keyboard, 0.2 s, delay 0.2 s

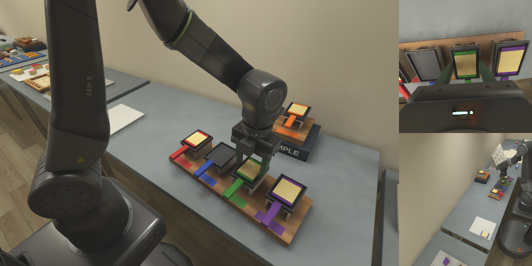R 119 418 369, 0 100 0, 72 0 -69, 62. Base. Camera 512, -3 62 78, 100 5 0

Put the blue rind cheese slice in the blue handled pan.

> a32 r10 w20
